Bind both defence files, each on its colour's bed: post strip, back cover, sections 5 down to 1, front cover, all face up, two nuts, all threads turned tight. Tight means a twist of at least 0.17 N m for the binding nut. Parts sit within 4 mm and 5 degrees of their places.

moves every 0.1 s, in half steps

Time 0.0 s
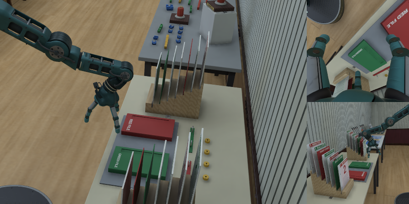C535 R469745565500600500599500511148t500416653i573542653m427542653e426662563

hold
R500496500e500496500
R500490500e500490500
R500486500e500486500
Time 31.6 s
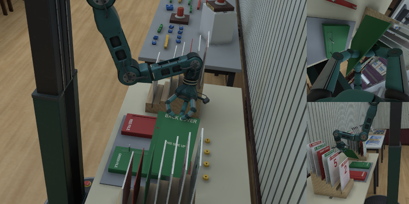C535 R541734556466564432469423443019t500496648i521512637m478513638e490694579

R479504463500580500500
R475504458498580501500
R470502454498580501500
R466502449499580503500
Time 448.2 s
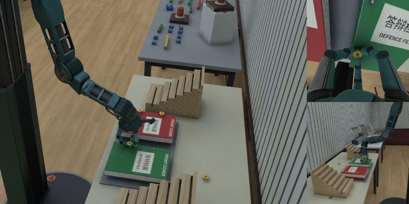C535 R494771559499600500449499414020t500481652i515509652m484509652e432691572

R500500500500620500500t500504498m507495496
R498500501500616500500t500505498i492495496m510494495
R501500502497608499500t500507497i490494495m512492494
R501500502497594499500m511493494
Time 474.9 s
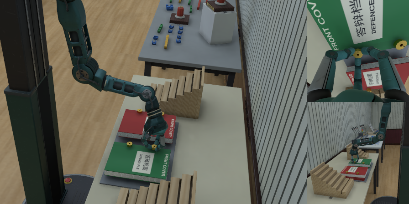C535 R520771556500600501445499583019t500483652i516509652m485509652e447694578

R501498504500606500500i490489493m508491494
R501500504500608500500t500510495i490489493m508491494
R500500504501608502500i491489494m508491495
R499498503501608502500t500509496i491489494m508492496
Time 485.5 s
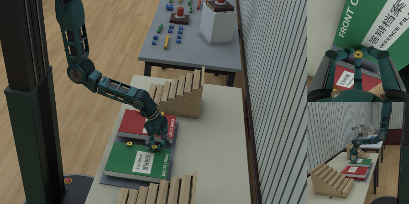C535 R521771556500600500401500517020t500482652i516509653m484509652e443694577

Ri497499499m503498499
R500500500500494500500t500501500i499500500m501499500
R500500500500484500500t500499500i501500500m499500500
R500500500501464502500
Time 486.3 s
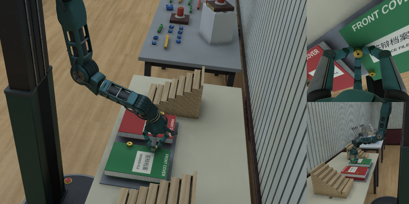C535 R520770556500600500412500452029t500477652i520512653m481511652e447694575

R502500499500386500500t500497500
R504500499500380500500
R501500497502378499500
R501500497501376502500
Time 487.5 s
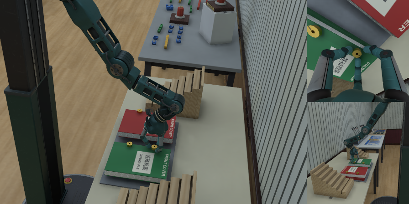C535 R521770556501600501600499500033t500475652i522513653m479512652e482680568

R498500501498378501500
R498500501498378501500
R498500501500378500500
R498500501500378500500
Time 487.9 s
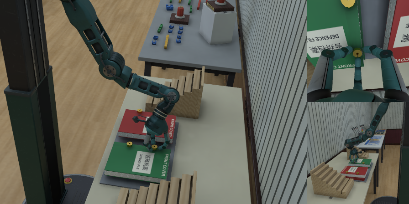C535 R521770556500600501563499577033t500475652i522513653m479512652e473686575

R498500501500378500500
R498500501499378498500
R498500501499378498500
R498500501499380498500
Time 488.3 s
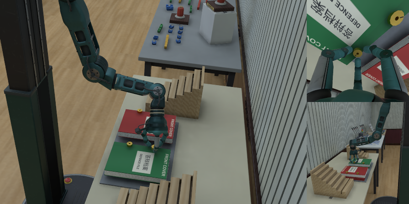C535 R521770556499600501480499598033t500475652i522513653m479512652e457692578

R500500500499386498500
R500502500499394498500
R499502498499406498500
R499502498502416499500
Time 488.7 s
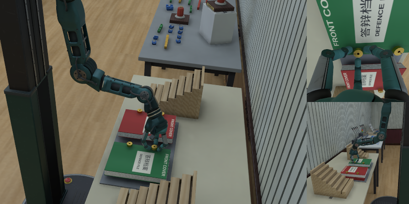C535 R521771556499600500419499559033t500475652i522513653m479512652e445694578

R499502498502430499500
R499502498499460498500
hold
R500500500500498500500
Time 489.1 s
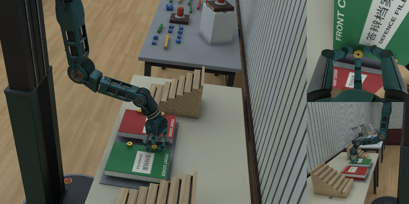C535 R520771556500600500407500537033t500475652i522513653m479512652e443694578

hold
hold
R500500500500508500500t500503500i496498499m503498500
R500500500500518500500t500505500i495497499m504498500
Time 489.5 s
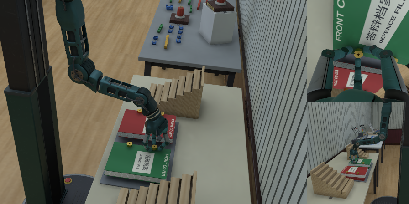C535 R521771556500600500409500541031t500476652i521512653m480512652e443694578

R500500500500538500500i495497500
R500500500500558500500t500501500i499500500m501500500
R501500502500580500500t500506497i492495496m508495496
R501500502501594502500t500513494i483490491m517490491
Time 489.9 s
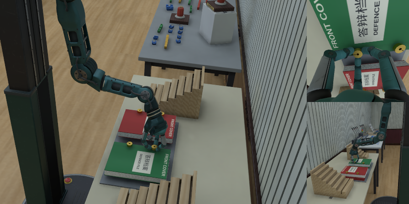C535 R520771556500600501436499577021t500480651i516509651m484509651e446694578

R502500499501606502500t500517492i479488487m521488487
R502500499498616501500t500518492i478488487m520488488
R500500500498622501500t500516492i479488487
R501498502500622500500t500515493i480489489m518490490
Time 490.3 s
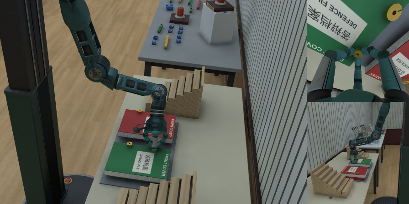C535 R521771556500600500515500599018t500482651i515509651m486508651e459691578

R501500502501622502500t500514493i482489489m516491490
R501500502501624502500t500513494i483490490m515491491
R501498502501624502500t500512494i484490491m514492492
R501500502503622501500i485491492
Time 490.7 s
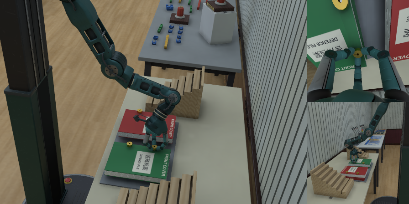C535 R521771556500600500586500551018t500482651i515509651m486508651e476685574

R501500502502622499500t500511495m513493493
R501498502502622499500i486491492
R501500502502624499500i486491492
R501500504502622499500
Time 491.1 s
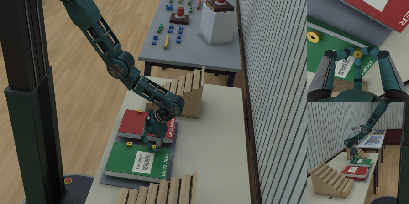C535 R520771555500600500594500466018t500482651i515509651m486508651e483679567

R503500503500622500500i487491493m512493494
R503500501502622499500
R503500501502622499500
R503500501499622498500
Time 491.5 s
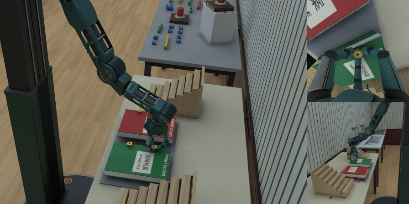C535 R520771556499600500533500406019t500482651i515509651m485508651e474684563

R503500501499622498500t500510495i488492493
R503500501499624498500i488492494m512493494
R503500501499622498500t500509496i488492494
R503500501499622498500i488492494
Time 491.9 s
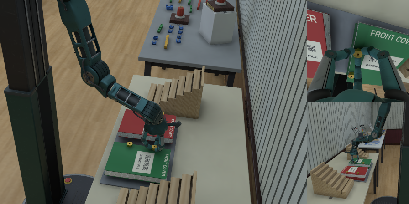C535 R520771556499600500448499415019t500482651i516509652m485508651e458691568

R503500501499620498500
R503500501499616498500
R502500499499606498500i488492493m511494494
R502500499499592498500i489492494m510494495
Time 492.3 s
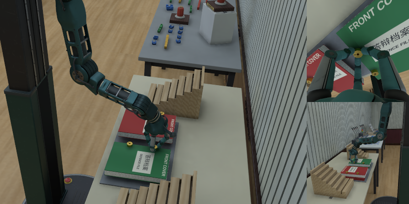C535 R520771556499600500402499478019t500482651i516509652m486508651e446694575

R500500500500582500500t500508496i489492494
R502500499500568500500i489492494
R502500499499538498500i489492494
Ri489492494
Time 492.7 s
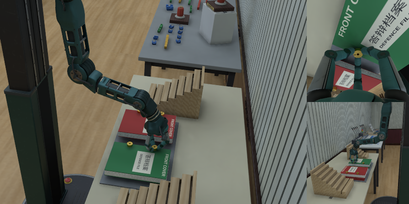C535 R520771556500600500401500516019t500482651i516509652m485508651e443694577

R500500500500502500500i489492494
Ri489492493
Rt500509496i489492493
R500500500500498500500t500505498i493495497m506497497
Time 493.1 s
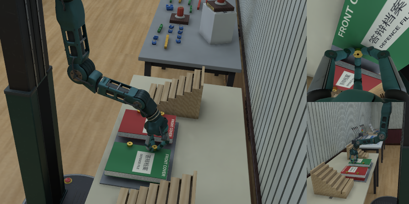C535 R520771556500600500401500517019t500482651i516509651m485508651e443694577

R500498500500490500500t500501500i499499500m501499500
R500498500500476500500t500499500i501500500m499500500
R500498500500456500500t500498500i501501500m499501500
R500498500500436500500i501501500m498501500
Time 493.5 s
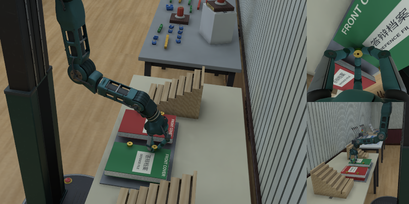C535 R520771556500600500400500494023t500480652i518510652m484509652e443694577

R500500500500418500500t500497500i502501500m498501500
R502500499500406500500i502501500m498501500
R502500499500394500500
R501500497500384500500i502501500m498501500
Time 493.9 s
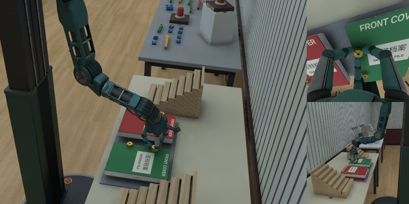C535 R520771556500600500428499430027t500477652i520511652m482510652e450693573

R501500497500378500500t500499500m497502500
R502500499500378500500t500498500
R500500500501378502500
R500500500501376502500
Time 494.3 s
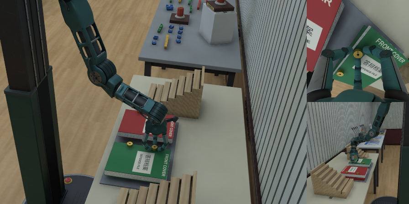C535 R521771556500600500508500400032t500476652i521512652m479512652e465688565

R500498500501376502500i501500500
R501500502501378502500
R500500500500378500500
R500498500500378500500t500499501m499500501
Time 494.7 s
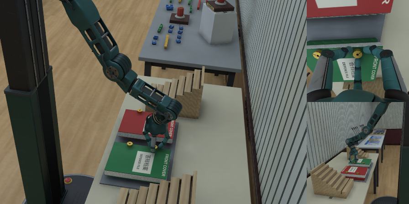C535 R521771556500600500583500444032t500475652i521512652m479512652e480681564

R499498503500378500500
R501500502500378500500
R499500503498378501500
R501500502498378501500
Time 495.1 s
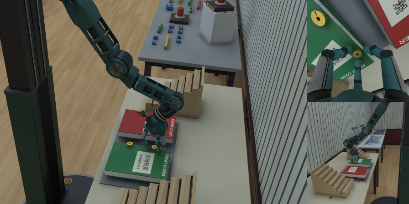C535 R521771556500600500596500529034t500474653i522512652m478513653e481681570

R500500500500378500500
R498500501500378500500
R498500501499378498500
R498500501499378498500
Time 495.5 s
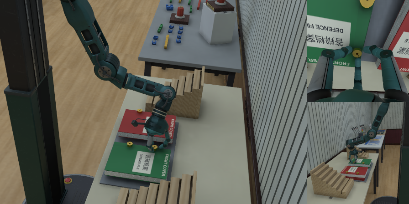C535 R521771556500600501538499592034t500474653i522512652m478513653e468688576

R497500499499378498500
R498500501499378498500
R498500501499382498500
R498502501500386500500
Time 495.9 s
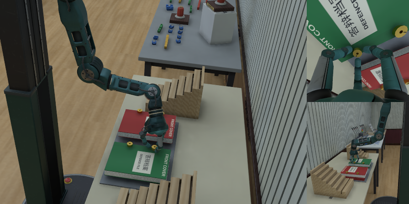C535 R520770556499600500454499589034t500474653i522512652m478513653e452693578

R500502500499398498500
R499502498501410497500
R499502498502418499500
R501502497499438498500
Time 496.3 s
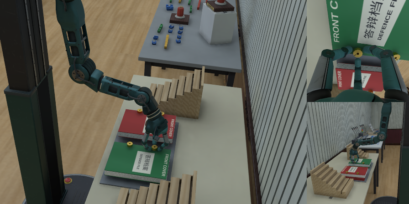C535 R521771556499600501410499544034t500474653i522512652m478513653e444694578

R501500497499470498500
hold
hold
hold
R498500501500508500500t500506500i496498500m505497500
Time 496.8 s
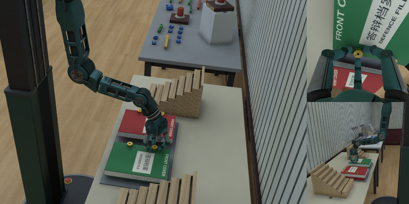C535 R521771556500600501407500537034t500474653i522512652m478513653e443694578

R498500501500518500500
R500502500500538500500t500506500i496498500m505497500
R500502500500558500500t500503499i497499499m504498498
R500500500499578503500t500507497i492495496m509495495
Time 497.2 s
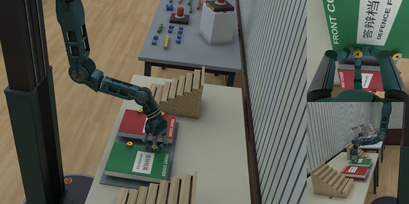C535 R520771556500600501420500560023t500480653i518510652m483510653e444694578

R500500500499590503500
R500500500500602500500t500508496i493496496m508495496
R500498500500614500500t500509496i491495496m510494496
R500498500500620500500t500510495i490494495m511494494
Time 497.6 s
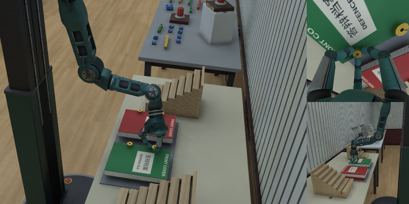C535 R521771556500600501479499598019t500481652i515509651m485509651e454693578

R500498500501622502500t500511495i489494495m512493494
R500498500501622502500i490494495m511493494
R500498500499624503500t500510495
R498498501499622503500
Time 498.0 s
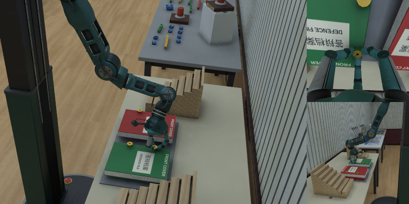C535 R521771556501600500563499578019t500481652i515509651m485508651e472687576

R498498501501622502500t500509496i491495496m510494495
R498498501501622502500
R498498501500622500500
R499498503500622500500
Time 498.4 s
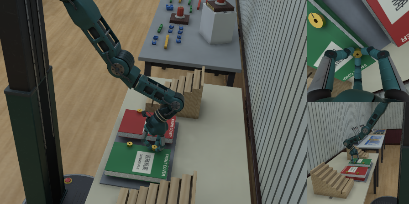C535 R521771556500600500600500501019t500481652i515509651m485509652e483680569

R499498503502622499500
R501498502502622499500
R501498502502622499500i492495496m509493495
R501498502502622499500i493495496m509493495
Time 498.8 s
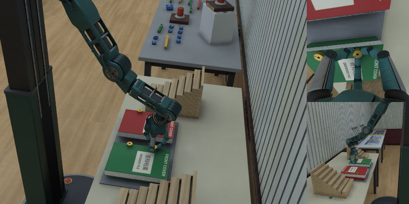C535 R520771555500600500564500423019t500481652i515509651m485509652e478682563

R501500502500622500500i493495496m509493495
R501498504499622498500i493495496m508493495
R501498504499624498500t500508496i493495496m508493495
R503498501499622498500i493495496m508493495
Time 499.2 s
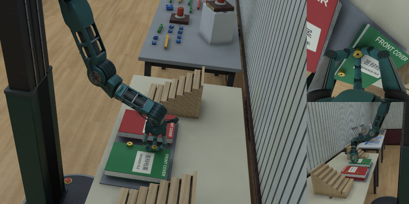C535 R520771556499600500481500402019t500482652i516509651m485509652e463689566

R503498501499622498500i492494496m508493495
R503498501499620496500t500508496i491494495m509493494
R503498501497616497500t500509496i490493495m510492494
R503498501497608499500t500510496i489493494m511492494
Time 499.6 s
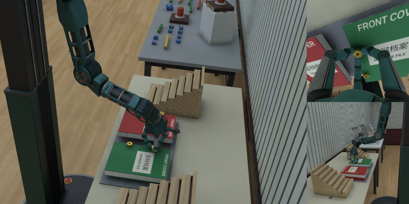C535 R520771556498600501413499451019t500481652i515509651m485508651e449693573

R503498501497596499500i489492494m511491494
R502498499497584499500i489492494m511491494
R504498499497570497500i489492494m510492494
R504498499497540497500t500509496i491493495m509492495
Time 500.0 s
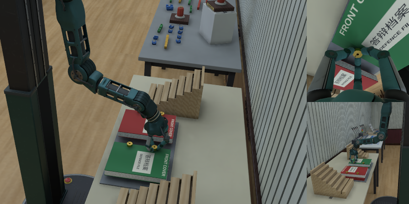C535 R520771556499600501401499511019t500482652i515509651m485508651e443694577

Rt500506498i495496497m505495497
R504498499499502498500i495496497m504495497
Ri494495497m505494497
Rt500507497i493494496m507493496
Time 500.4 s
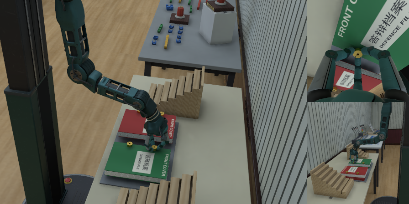C535 R520771556500600501401500517020t500482652i516509651m485509652e443694577

R502498499498498501500t500504498i495496498m504496498
R502498499498490501500t500501500i499499500m501499500
R502498499500478500500t500499500i501500500m499500500
R502496499500458500500t500498500i501501500m499501500
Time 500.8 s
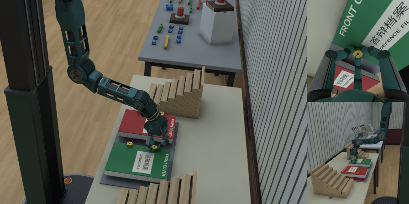C535 R520771556500600500400500506022t500481653i517510652m484509652e443694577

R502496499500438500500t500498500i502501500m498501500
R502498499500418500500t500497500m498501500
R500500500500406500500t500497500i503501499m497502500
R499502498500396500500t500497500m497502500
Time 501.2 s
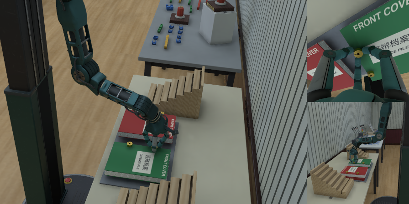C535 R520771556500600500414499448028t500477652i519511651m481511652e447694574

R499502498502386499500t500497500i502501500
R502500499502378499500m498501500
R502498499500376500500i501501501
R500500500500378500500m499501500
